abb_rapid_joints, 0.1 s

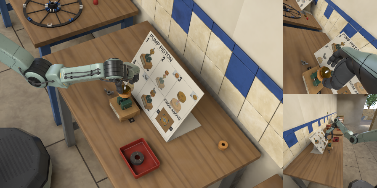R joints 49 49 70 38 -106 -63, 608 -410 183, 0 0 -100, 87 49 0, 53, tips 19 20 149, 31 92 150, 8 93 150, -13 50 74. Torso joints 643. Base. Camera 34 -1309 1469, 37 50 -78, 84 -54 5
MoveAbsJ [48.5,49.0,70.2,37.7,-106.0,-62.8], vmax, fine, tool0;
g_MoveTo 53.2;
Set_thumb [19.5,20.2,148.6];
Set_index [30.8,92.3,149.8];
Set_middle [8.3,92.7,150.0];
Set_ring [-13.4,49.9,74.2];
Set_torso [642.9];
Set_base [0.0,0.0,0.0];

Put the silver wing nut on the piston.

MoveAbsJ [46.9,47.5,77.4,38.3,-109.8,-58.0], vmax, fine, tool0;
g_MoveTo 42.1;
Set_thumb [19.5,25.4,148.6];
Set_index [30.8,85.3,149.8];
Set_middle [8.3,85.7,150.0];
Set_ring [-13.4,48.2,79.5];
Set_base [0.1,0.0,0.0];
